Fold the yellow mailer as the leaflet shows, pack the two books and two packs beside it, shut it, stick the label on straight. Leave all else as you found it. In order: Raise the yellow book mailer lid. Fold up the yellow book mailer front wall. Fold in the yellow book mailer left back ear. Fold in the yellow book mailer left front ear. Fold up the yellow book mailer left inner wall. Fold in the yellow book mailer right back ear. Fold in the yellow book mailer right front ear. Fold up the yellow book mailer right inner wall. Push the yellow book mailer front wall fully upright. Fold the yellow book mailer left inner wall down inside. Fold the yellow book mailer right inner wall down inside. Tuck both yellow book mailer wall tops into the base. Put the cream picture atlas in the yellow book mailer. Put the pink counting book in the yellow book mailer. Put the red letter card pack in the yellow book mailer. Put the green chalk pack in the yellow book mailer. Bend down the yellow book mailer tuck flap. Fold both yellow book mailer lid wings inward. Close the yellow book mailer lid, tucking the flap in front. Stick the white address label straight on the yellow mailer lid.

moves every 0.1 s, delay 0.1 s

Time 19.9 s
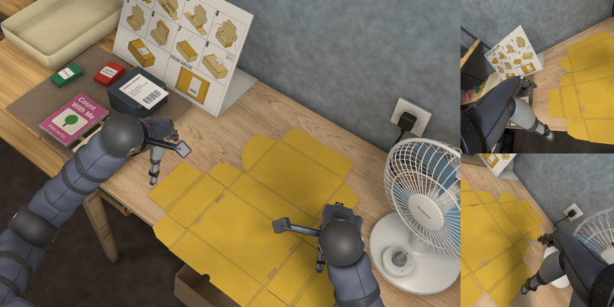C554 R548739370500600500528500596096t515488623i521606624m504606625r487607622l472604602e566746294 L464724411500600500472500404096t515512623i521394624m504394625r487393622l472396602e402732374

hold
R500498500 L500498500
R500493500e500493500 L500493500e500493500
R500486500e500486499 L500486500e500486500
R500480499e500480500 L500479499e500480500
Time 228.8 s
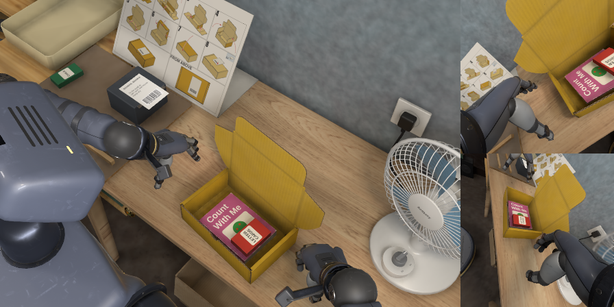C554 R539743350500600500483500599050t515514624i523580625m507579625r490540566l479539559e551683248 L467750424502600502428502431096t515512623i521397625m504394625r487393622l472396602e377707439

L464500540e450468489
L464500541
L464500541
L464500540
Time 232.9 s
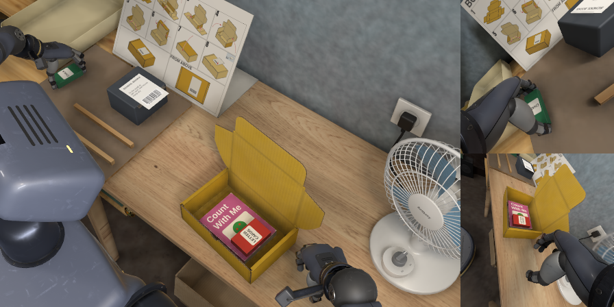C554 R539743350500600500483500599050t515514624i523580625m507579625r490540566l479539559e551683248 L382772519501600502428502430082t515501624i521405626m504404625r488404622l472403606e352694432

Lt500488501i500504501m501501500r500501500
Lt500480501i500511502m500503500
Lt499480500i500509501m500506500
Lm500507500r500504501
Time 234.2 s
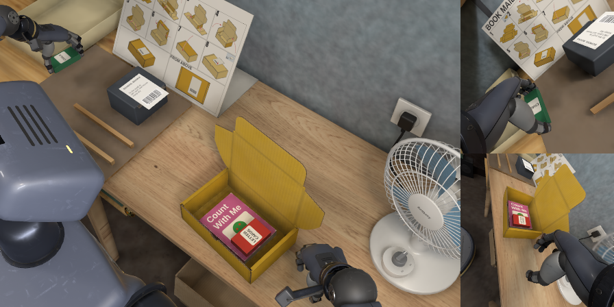C554 R539743350500600500483500599050t515514624i523580625m507579625r490540566l479539559e551683248 L386753515501600502428502430080t516499625i521403626m504403625r488403621l472406607e342682428

L533496462
L534500461
L534500461
L534500461
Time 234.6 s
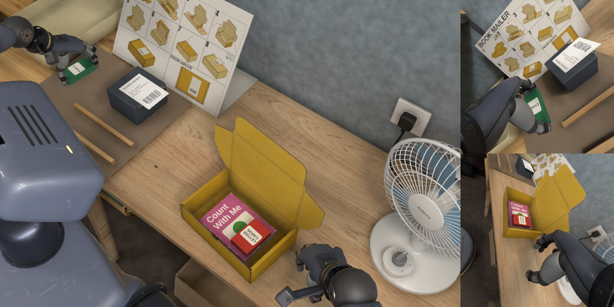C554 R539743350500600500483500599050t515514624i523580625m507579625r490540566l479539559e551683248 L400750499501600502428502430080t516498625i521404626m504403625r488403621l472406607e336676422

L535500461
L534500461
L534500462
L534500462
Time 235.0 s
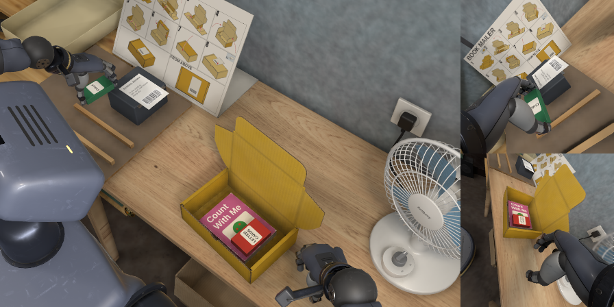C554 R539743350500600500483500599050t515514624i523580625m507579625r490540566l479539559e551683248 L416750481501600502428502430080t516498625i521404626m504403625r488403621l472406607e335675421

L534500461
L534500461
L534500461
L534499461e517515514
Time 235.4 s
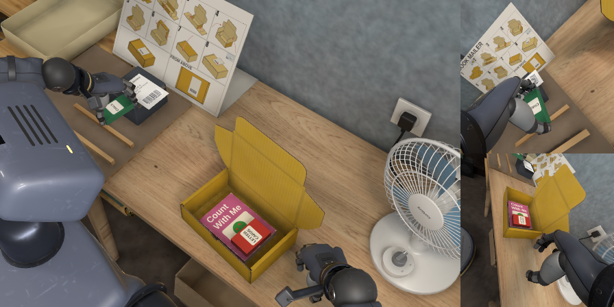C554 R539743350500600500483500599050t515514624i523580625m507579625r490540566l479539559e551683248 L430750464501600502428502430080t516498625i521404626m504403625r488403621l472406607e338679424

L534499462
L534499462500501500500
L534501461
L534500461
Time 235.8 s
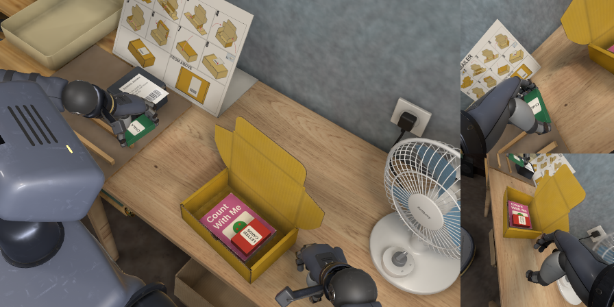C554 R539743350500600500483500599050t515514624i523580625m507579625r490540566l479539559e551683248 L445750447501600502428502431080t516498625i521404626m504403625r488403621l472406607e347687431

L534500461e540528516
L535500461e546528515
L535500462e551529511
L536500463e554528507
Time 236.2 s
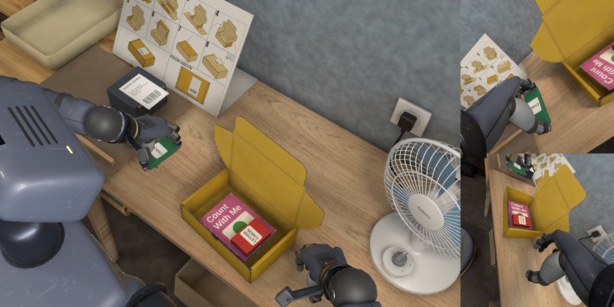C554 R539743350500600500483500599050t515514624i523580625m507579625r490540566l479539559e551683248 L461750430501600502428502431080t516498625i521404626m504403625r488403621l472406607e365700437

L538501465e558526503
L540502467e559525498
L540502468e559521494
L540501468e558517490
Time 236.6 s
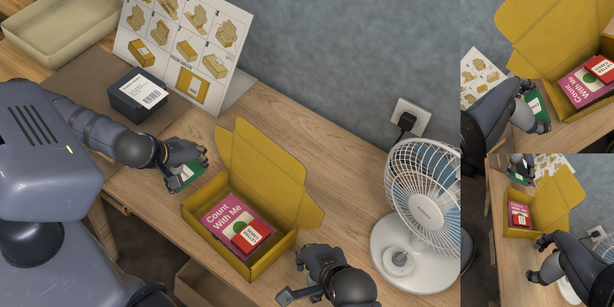C554 R539743350500600500483500599050t515514624i523580625m507579625r490540566l479539559e551683248 L477751414501600501428502431080t516498625i521404626m504403625r488403621l472406607e390712439

L539503470e553513487
L533510481
L525515493
L513512498t498482500r500504501
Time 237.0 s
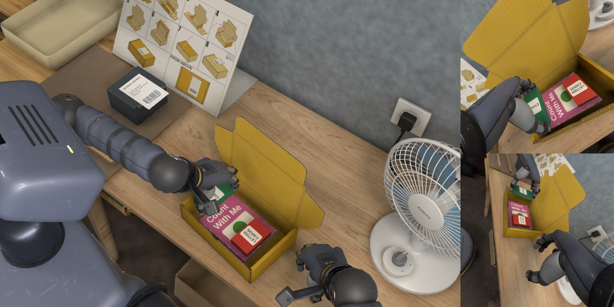C554 R539743350500600500483500599050t515514624i523580625m507579625r490540566l479539559e551683248 L494753402501600502428502431080t516498625i521404626m504403625r488403621l472406607e412718434

hold
hold
hold
L501510502
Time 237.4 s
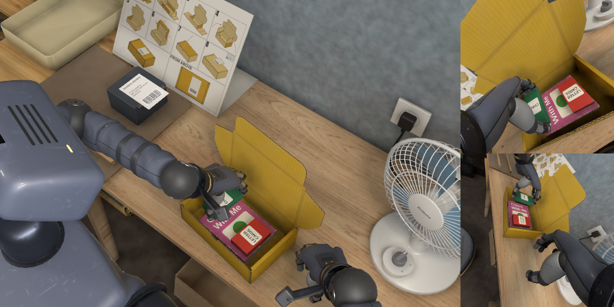C554 R539743350500600500483500598050t515514624i523580625m507579625r490540566l479539559e551683248 L497756402501600501428502431080t515499625i521404626m504403625r488403622l472406607e414719432

L502521503
L502524502
L500521501
L500516500
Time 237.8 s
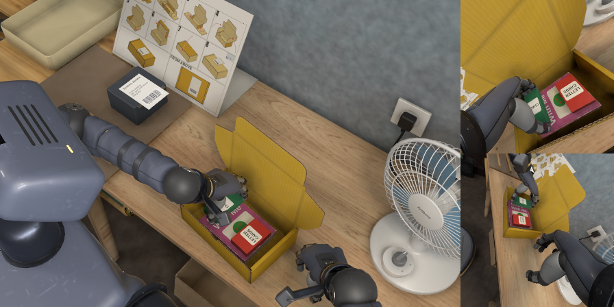C554 R539743350500600500483500599050t515514624i523580625m507579625r490540566l479539559e551683248 L498763403501600501428502431080t515499625i521404626m504403625r488403622l472406607e413722431

L500511500t500482500i499508501r500503500e499502500
L500505500
hold
hold
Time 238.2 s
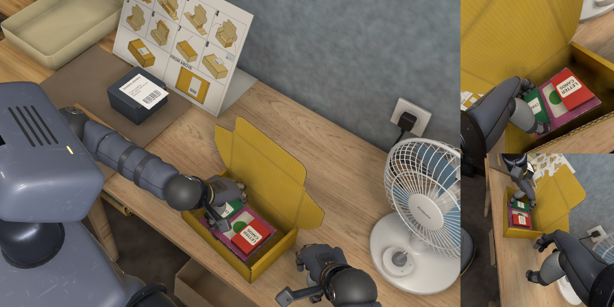C554 R539743350500600500483500599050t515514624i523580625m507579625r490540566l479539559e551683248 L498768403501600501428502431080t515498625i521404625m504403625r487403622l472406607e412723430

hold
R499498504505505504500t500505500i500495500m500495500 Lt500491500i500504501m500503500r500502500
R498496507510509508500 Lt499500500i500501500m500501500r500500501
R497496508512510509500t500505500i500495500m500495500 Lt500501500i500499500m500498500r500498500l500498500
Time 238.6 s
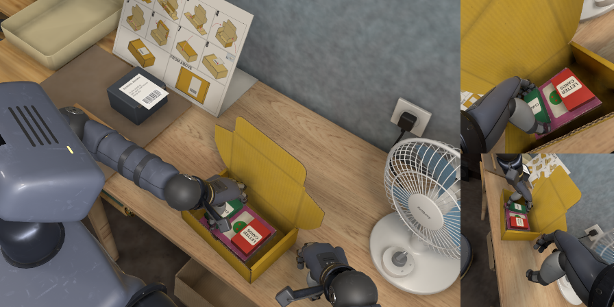C554 R538743352496600505488494599045t515516625i523577625m506576625r490540566l479539559e551682248 L498768403501600501428502431081t515499624i521403626m503403625r487403621l472406607e412723430

R497496508512511509500t500504500i500495500m500496500 Lt500502500i500497500m500497500r500497500l500497499
R497496509512511510500t500504500i500495500m500496500 Lt500503500i500496500m500496500r500496500l500497499
R497496509512511509500t500504500i500495500m500496500 L500499500t500507500i500496500m500496500r500496500l500494497
R498497508512511508500t500504500i500495500m500496500 L500495500i500499500m500498500r500498500l500492496
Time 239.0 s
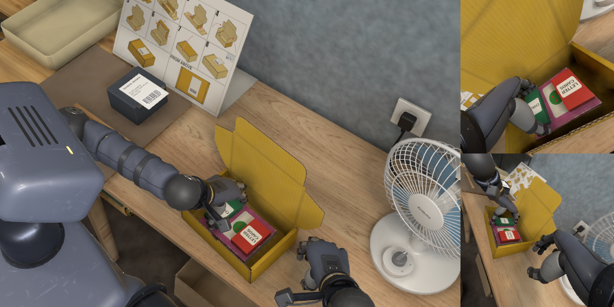C554 R537741356484596525506476597034t516522625i523571625m506571625r490540566l479539559e549679245 L498768403501600501428502431089t515503624i521399625m503399625r487398622l472403606e412723430

R497496508511510508500t499505500i500495500m500496500 L499491499l500495498
R498497506509508507500t499505500i500495500m500496500 L499489499l500499499
R498498505507506506500t500505500i500495500m500496500 L499489500i500499500m501500500
R498498504506505505500t500505500i500495500m500496500 L499489500l500501501
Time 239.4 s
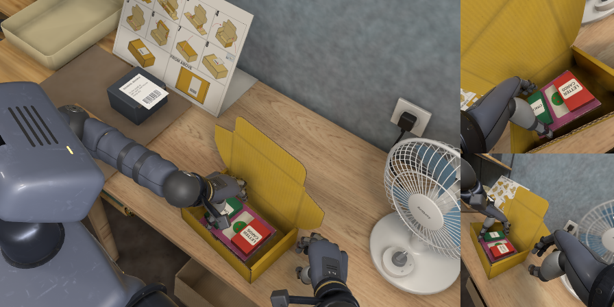C554 R535739360478589541522463590023t515527625i523564625m506566625r490540566l479539559e548678244 L498764403502600502428502431095t515508624i521399625m503398625r487397622l472398603e412722431

R498498504506505504500t500505500i500495500m500496500 L500489499
R498498504506505504500t500505500i500495500m500496500 L499488499
R498498505506506505500t500505500i500495500m500496500 L498487498
R498498506507506506500t500505500i500494500m500495500 L496487498
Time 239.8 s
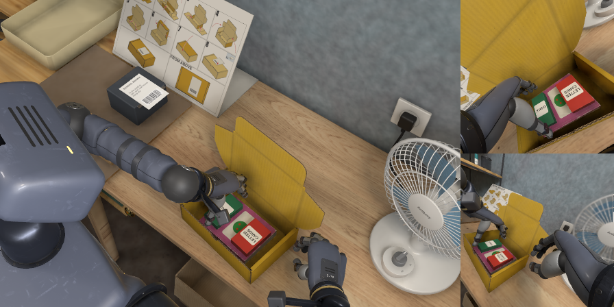C554 R534738362476583550531457585011t515533625i523558626m506561625r490540566l479539559e548679244 L498759402502600501428502431095t515508624i521398625m504398625r487397622l472399604e413721431

R498497506508507506500t500505500i500494500m500495500e496516498 L496486497
R497497507509509507500t500505500i500495500m500495500 L495483496e503492504
R496497508511510509500t500505499m500495500 L493479494
R496497509512511509500t500504499m500495500 L492475497501500500500
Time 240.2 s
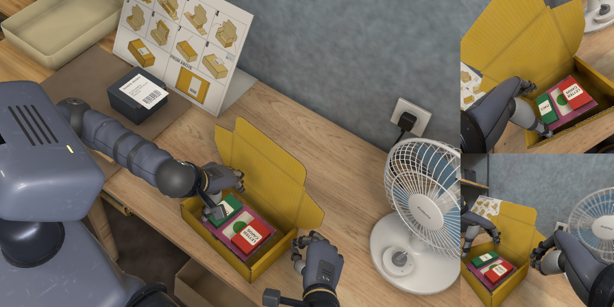C554 R533737365475573563546451574000t515540625i524552626m506554625r490540566l479539559e547685243 L495752401502600501428502431095t515508624i521398625m504398625r487397622l472399604e414719432

R496498509512511509500t501510497i499495498m500497498r500500499 L493473500501500499500
R496497509513511509500t502522491i497488495m499492495r500500497l500500498 L494472501501500499500
R496497509512511509500t503528486i496486493m499489493 L494472501
R495497509512511510500t502518492i497491495m499493496r500500497l501500497e473544502 L495472501e507486506
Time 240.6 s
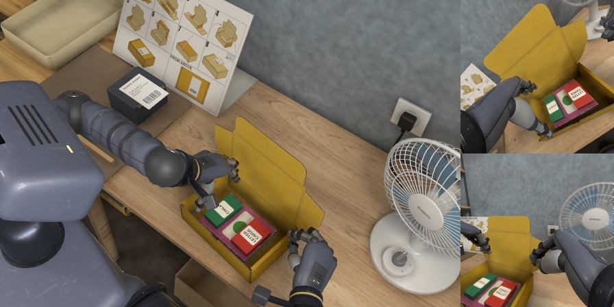C554 R532735370478556580564447555000t515545623i524550625m506551624r490540564l479539558e539704241 L492740400503600503428504431095t515508624i521398625m504398625r487397622l472399604e415715434

R495497510512511510500t501508497i499495498m498498499r500500497 L497471501e508484507
R495498510512511509500t500500499i501498500m498501501r500500497l501501498 L498471501e509476509
R495498510512511509500i500498500m499501501r500500497l500500498 L498471501e508466513
R494497510512510509500m500501500l500500498 L498472501499500501500e507461513
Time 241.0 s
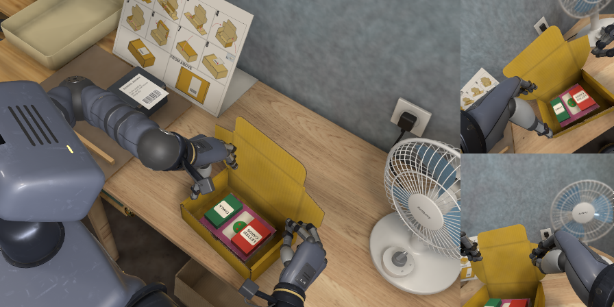C554 R530733374485537592579449534000t515544623i525551626m506552625r490540561l479540555e525723242 L491727401503600503428504431095t515508624i521398625m504398625r487397622l472399604e418707438

R494497510512510509500r499501499l500501499 L498471501e506459511
R495498510512511509500l500501500 L499471501499500501500e503458510
R495497510512511509500t501502500 L500471500499500502500e503456508
R494497511512511509500m500499500 L500471500499500502500e501455506
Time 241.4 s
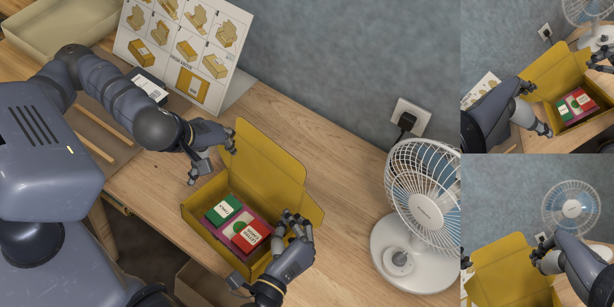C554 R528731379497518598589456511000t515543623i524550626m506553625r490541560l479541554e507740249 L490715401502600502428502431095t515508624i521398625m504398625r487397622l472399604e421689443

R495497510512510509500l500500501 L499472500499500501500e498458505
R496498507508506506500r500500501 L499482500e497475502
L500493500e498490501
R500500500
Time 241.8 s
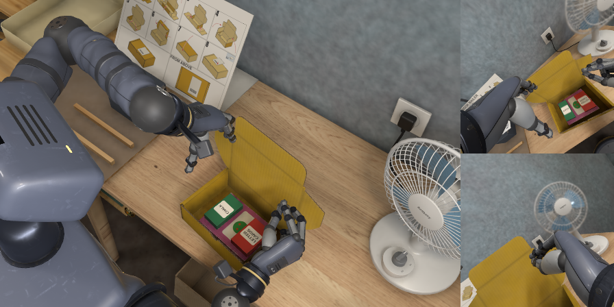C554 R526729383507505600594466495000t515543623i524550626m506552625r490541560l478541555e492748258 L490705401500600501428501431095t515508624i521398625m504398625r487397622l472399604e421673444

hold
hold
Lt514492502i501496498m500498500
Lt545466497i502483492m500485498r500493498l499498499
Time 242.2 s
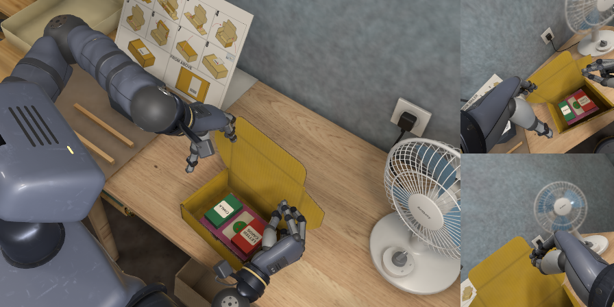C554 R527729383507505600594466495000t515543623i524550626m506552625r490541561l478541555e492749259 L490705401500600501428501431095t515508624i521398625m504398625r487397622l472399604e421672444

Lt558437480i504468481m500472493r498484495l496493496
Lt538418460i505463474m500462484r496469485l493488491
Lt499424455m500467481r496469481l491482484
Ri499498499 Lt481452470i502487487m500482488r498482487l493487487
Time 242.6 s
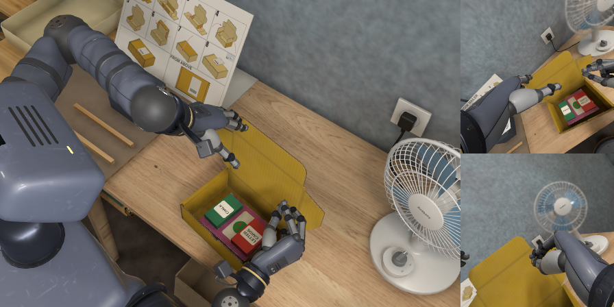C554 R527729383507505600594466495000t515543623i524550626m506552625r490541561l478541555e492749259 L490705401500600501428501431054t579432596i525364605m504361614r484371611l467390599e421672444

Lt481477486i501497496m500492493r499490491l495492492
Lt490492496i501498497m500497496r499495494l497496495
R499500501 L501501501t495497500l499498498
R492500513 L512507506499500501500t497499500i500500499l500500499e499495501
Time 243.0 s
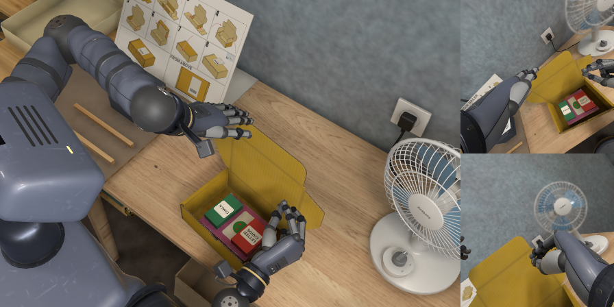C554 R527729383507505600594466495000t515543623i524551626m506552625r490541561l478541555e492749259 L490705401500600501428501431030t557397575i527356597m504348603r482356598l461380589e421672444

R483501526 L525514512e504494499
R478501533 L531517515499500501500l499498497e510502497
R478500533 L531518515499500501500l499497496e511508497
R479500532e495509533 L527518512499500501500
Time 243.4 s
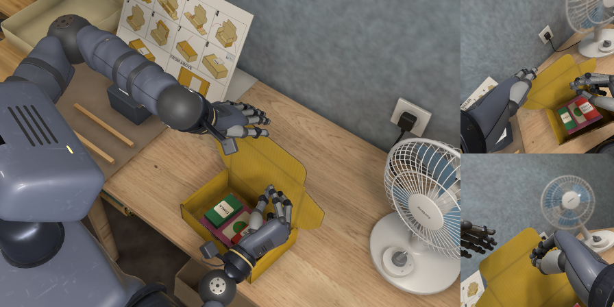C554 R519729394507505600594466495000t515543623i524551626m506552625r490541561l478541555e488753268 L501711406498600499428498431029t555396575i527357597m504347602r482355597l460379587e423672443

R482501531e498508532 L523517510
R494501525e500504525 L515518506
R506500517e504502517 L506518503
R508500508 L501516500
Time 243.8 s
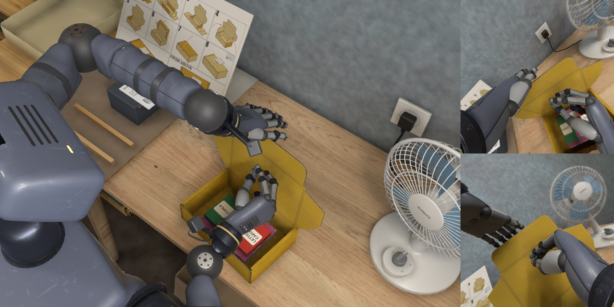C554 R515730406507505600594466495000t515543623i524551626m506552625r490541561l478541555e486756282 L509719410497600498428496431029t555396575i527357597m504347602r482355597l460378585e427676442

L500513499
L496510496504500496500
L492510492508500492500
L491512492510500490500
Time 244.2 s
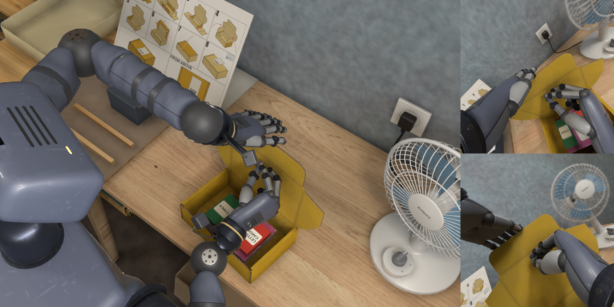C554 R516730407507505600594465495000t515543623i524551626m506552625r490541561l478541555e487756284 L509723409503600502428504430028t555395573i527357597m504347602r482355597l460377585e426679442

L492513493511500490500
L493514494512500490500t501502503
R502501500 L495514495512500490500e504507498
R510505488499504501500 L497512497508501494500t501502504e504506497
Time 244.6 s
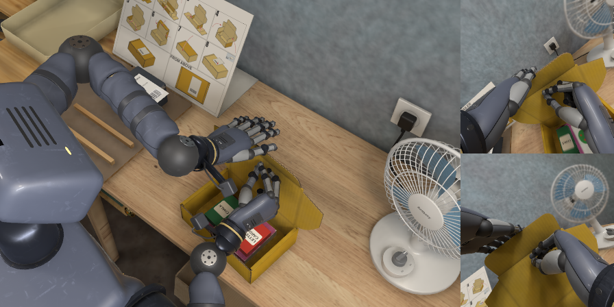C554 R516730407507505600594465495000t515543624i524551626m506551624r490541561l478541555e487756284 L506726407522596519432529433028t555395572i527357597m504347602r482355597l460377585e425683442

R519509472499508501500 L498508499504501498500t501503504e502504498
R522511464499509500500 L499507499502500500500t501503504
R522511463499510500500 L499507500
R522511464498510501500 L499507501501500502500t498502505
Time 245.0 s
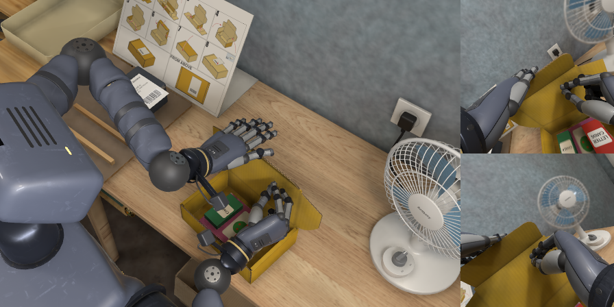C554 R524734394518507598593466485000t515543624i524551626m506552625r490541561l478541555e486755275 L506727406528593525434538435029t557396573i527357597m504347602r482355597l460377585e426684442

R522511464498510501500 L499508501502500501500
R522511464499511500500 Lt500503505
R522511464499511500500 L499508501501500502500t500503505
R523511464499510501500 L500508501501500502500
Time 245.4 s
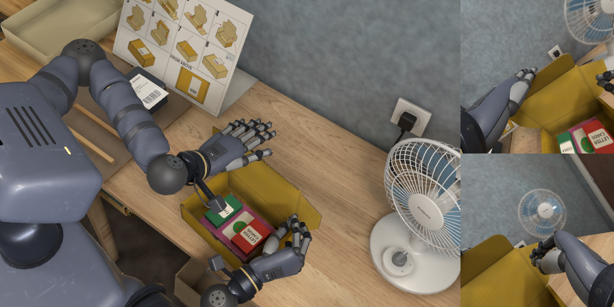C554 R533738378533509594590466471000t515543624i524551626m506552625r490541561l478541555e484751263 L506727406530591527435540436028t555395574i527357597m504347602r482355597l460377585e426685441

R522511465498510501500e501489478 L500509501502499501500
R519511471493508503500e499491482 L499515500505499498500t500503505
R517510479487506507500e495493486 L497522498508500495500e503521495
R515510483485505509500 L496527498509500495500
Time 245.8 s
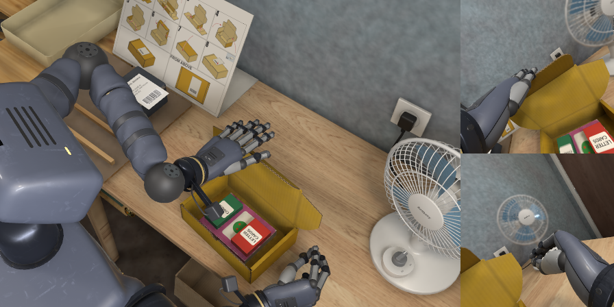C554 R543743363544517588587467463000t515543624i524551626m506552625r490541561l478541555e484747254 L506729406536588532437548438029t555396575i527357597m504347602r482355597l460377585e427687441

R514509483484504509500 L497527499507499495500t501503504
R513508484485502510500 L499525500507499495500
R512505487487501511500 L501523502508500494500t501502502
R508501494490497513500 L504521504510500491500t500501501
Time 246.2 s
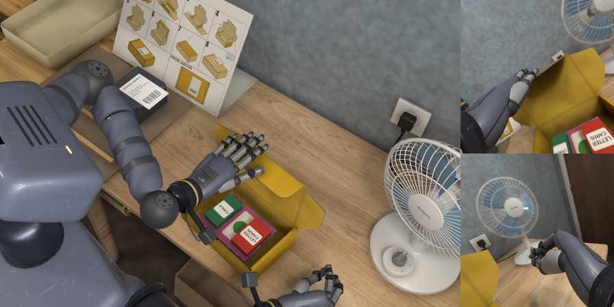C554 R548748355544543579590472466000t515543624i524551626m506552625r490541561l478541555e485744249 L505739405544580542443561445031t555398578i527357597m504347602r482355597l460377585e428696438

R503496501494494515500e532493494 L506520507511500489500
R499493506498492516500 L509518508511500489500e499524491
R496491510501490515500 L510516510511499490500t501500500e495528490
R494489512502489515500 L510515511511499490500t501500500e494526490
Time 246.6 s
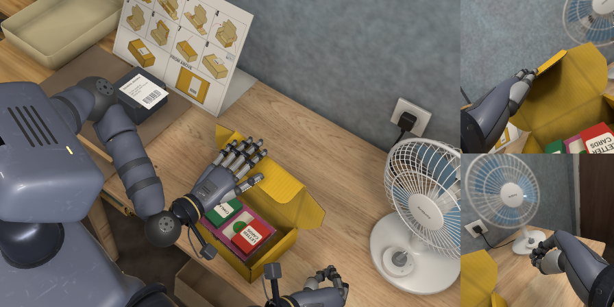C554 R549746356525556579597490477000t515543623i524551626m506552625r490541561l478541555e497741247 L508746408556563553455577455030t555398577i527357597m504347602r482355597l460377585e428705435

R494489512503489515500 L510513510510500491500t501500499e493523490
R494490512503490515500 L498503499502500500500t502500499i500501501r500501501e485518496
R495490512503490515500 L483490485492500509500t502501500i500501502e482508503
R494489512503490515500 L478482480488500513500i500501502
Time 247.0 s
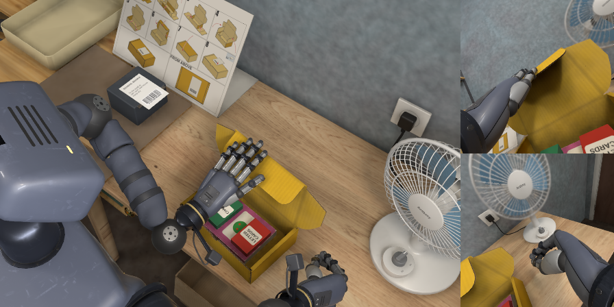C554 R545741362499555583599513492000t515543624i524551626m506552625r490541561l478541555e510736246 L509748409559556557460583461029t555396574i527356596m504347602r482355597l460377585e424714432

R494489511504489515500 L479479481487500514500r500500501
R495490512504489515500 L483477483487500514500r500499500
R495491512503490515500 L485477486487500513500t501500500
R494491512503490515500 L486479493486499509500e497492505
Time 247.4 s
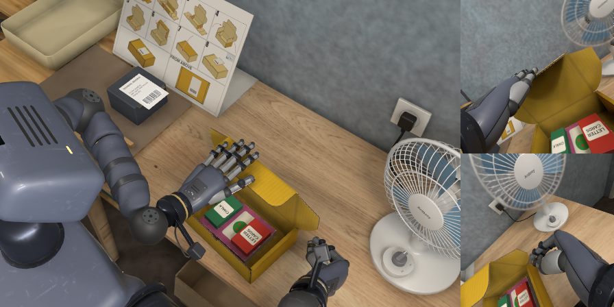C554 R542736367474547584593535509000t515543624i524551626m506552625r490541561l478541555e522730247 L500739401546577544445563446030t556397575i527357597m504347602r482355598l460377585e420713434

R494491513503489515500 L486480501484498505500t499499499e489492508
R494490513503489515500 L488483509483497500500e478494510
R494490512503490515500 L489486514483497496500i500500499e470495510
R496494507502494509500 L489487516483496495500e467495509
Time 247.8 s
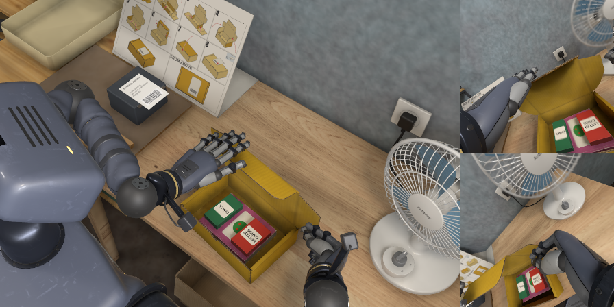C554 R538732372452535580580554525000t515543623i524551626m506552625r490541561l478541555e532724249 L494731401541588525444545431029t556396574i527357597m504347602r482355598l460377585e415710437

R498498502501497503500 L489488516482496495500e466494507
L490488516482496495500
R500500500500500500500 L490488516483496495500
L490488516483496494500i500500501
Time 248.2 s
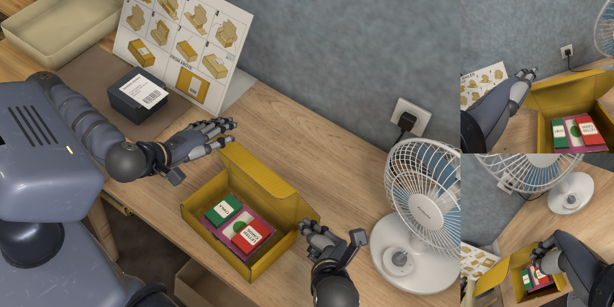C554 R537731373446531579576558529000t515543624i524551626m506552625r490541561l478541555e535722250 L490726408547588503451529418029t555396574i527357596m504347602r482355598l460377585e400707441

L489488516483496494500
L489489516483496495500
L490490515483496495500
L491494514482496495500e467488497
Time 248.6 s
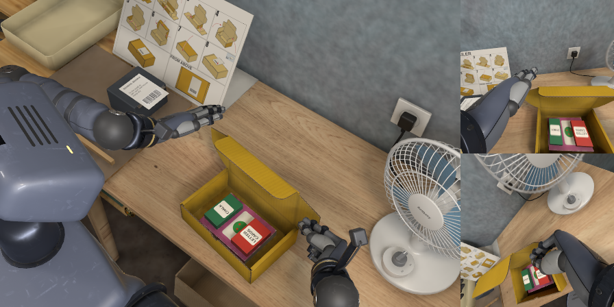C554 R537731374446531579576558529000t515543624i524551626m506552625r490541561l478541555e535722251 L485721414554583483458510410029t555396574i527357597m504347602r482355598l460377585e384703442

L492498514482496495500i500500499e467488496
L493501513483496495500
L494504511484496495500
L497504507490497497500
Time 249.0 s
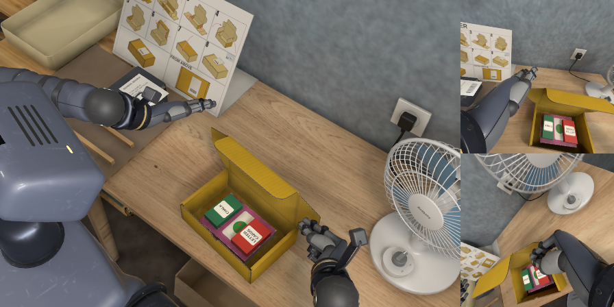C554 R537731374447531579576558529000t515543623i524551626m506552625r490541561l478541555e535722251 L482720419561571466463488408029t555396574i527357597m504347602r482355598l460377585e371699440

L499502502496499499500
Li500500501
hold
L500501500500500499500
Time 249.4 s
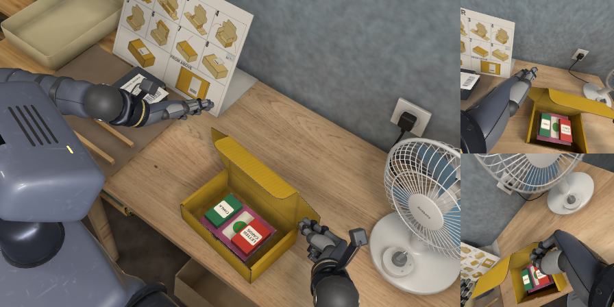C554 R537731374447531579576558529000t515543624i524551626m506552625r490541561l478541555e535722251 L482720420563568462464482408029t555396574i527357597m504347602r482355598l460377585e367699439

L498505503494499498500
L497510507486497496500
L496513508483496495500i500500499
L496513508483496495500
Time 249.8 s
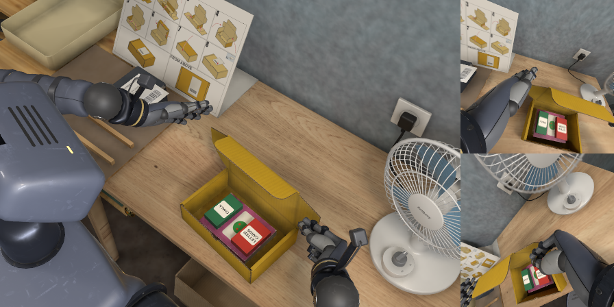C554 R537731374447531579576558529000t515543624i524551626m506552625r490541561l478541555e535722251 L482723421567559456466471410029t555396574i527357597m504347602r482355598l460377585e363699437

L496513508483496495500
L496513508482496495500
L496513508482496495500
L496512508484496495500i500500501
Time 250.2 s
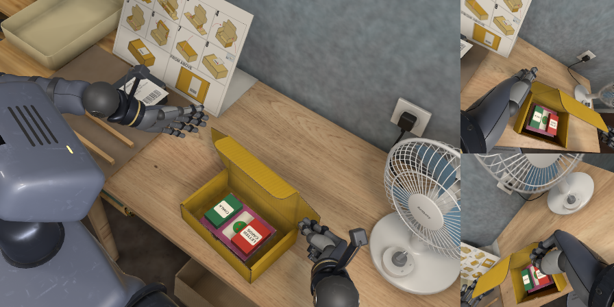C554 R537731374447531579576558529000t515543623i524551626m506552625r490541561l478541555e535722251 L480728424574541446468451419029t555396574i527357596m504347602r482355598l460377585e357698434

L497508505490497497500
L499503502
hold
L501500499500500500500
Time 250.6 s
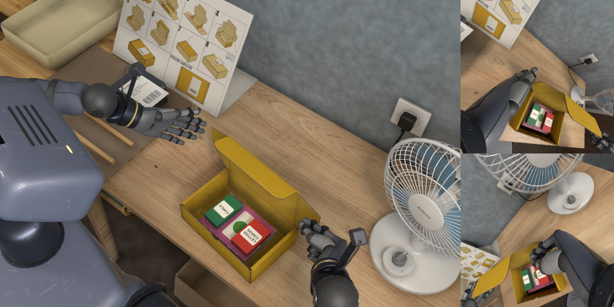C554 R537731374447531579576558529000t515543624i524551626m506552625r490541561l478541555e535722251 L479731426577531444469442425029t555396574i527357597m504347602r482355598l460377585e354698432

Ri500499499 Li500500499
Rt509504499i502509502m501504502
Rt532517492i507540503m502527508r500497512l501498503
Rt545530479i508567491m501560502r498515547l500501526
